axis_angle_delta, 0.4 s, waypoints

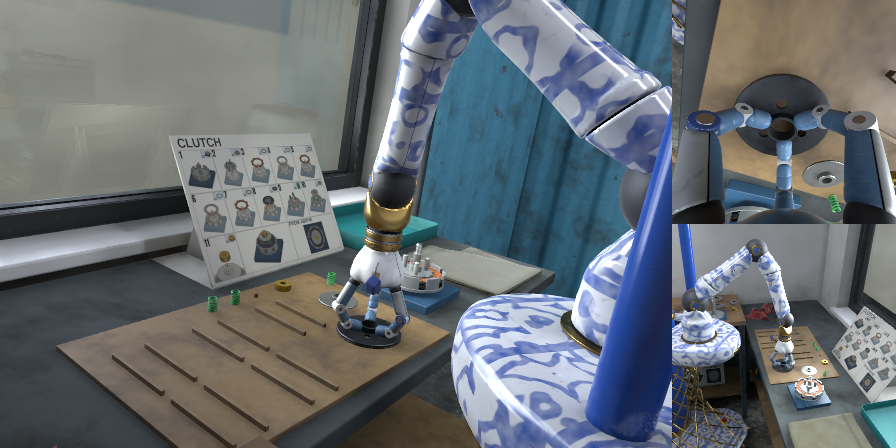R 426 145 14, 0 1 -100, 86 51 1, 28, tips 0 -24 132, 18 10 132, -18 11 132. Base. Camera -345 534 426, 90 -36 -27, -33 -93 13

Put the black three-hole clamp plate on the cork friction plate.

position: 0.5 -0.2 2.5; rotation: 0.21 -0.98 0.01 0.5; gripper: 1.3; thumb: 0.0 0.9 -0.4; index: -1.3 -0.7 -0.8; middle: 1.3 -0.7 -0.8
base: 0.0 0.0 0.0
